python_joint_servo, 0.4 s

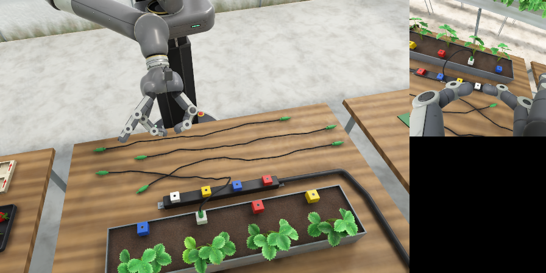R joints 83 75 84 136 63 -65 -4, 625 -113 1082, 76 -7 -65, 3 -99 15, 18, tips 0 -22 158, 30 125 157, 0 20 160, -30 124 157. Torso joints 873. Base. Camera 1091 -137 1621, -61 15 -78, 30 95 -5
arm.servo_j([1.442, 1.308, 1.470, 2.369, 1.107, -1.136, -0.070])
arm.gripper.move(0.018)
arm.move_thumb(0.000, -0.022, 0.158)
arm.move_index(0.030, 0.125, 0.157)
arm.move_middle(0.000, 0.020, 0.160)
arm.move_ring(-0.030, 0.124, 0.157)
torso.move(0.873)
base.move(0.000, 0.000, 0.000)

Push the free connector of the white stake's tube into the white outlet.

arm.servo_j([1.601, 1.148, 1.478, 2.343, 1.437, -0.912, -0.657])
arm.move_middle(0.000, 0.020, 0.161)
